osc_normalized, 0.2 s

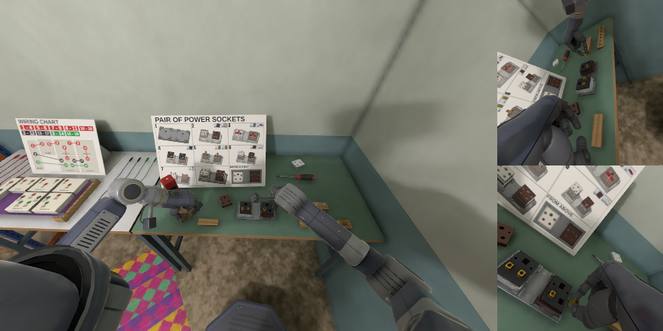R 504 -27 94, -1 0 -100, 99 13 -1, 0, tips 15 35 124, 16 57 126, 7 44 71, -10 41 63, -22 39 57. L 384 280 132, 0 0 -100, -64 77 0, 4, tips 17 -33 107, 18 -61 108, 6 -43 74, -10 -40 66, -21 -39 60. Base. Camera 114 15 693, 70 12 -70, 17 -99 0

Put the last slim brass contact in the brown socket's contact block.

[0.001, 0.041, -0.111, 0.000, 0.000, 0.000, 1.00, 0.000, 0.000, 0.000, 0.000, 0.000, 0.000, 0.000, 0.000, 0.000, 0.000, 0.000, 0.000, 0.000, 0.000, 0.000, 0.000, 0.002, -0.001, 0.000, 0.000, 0.000, 0.91, 0.000, 0.000, 0.000, 0.000, 0.000, 0.000, 0.000, 0.000, 0.000, 0.000, 0.000, 0.000, 0.000, 0.000, 0.000, 0.000, 0.000, 0.000]
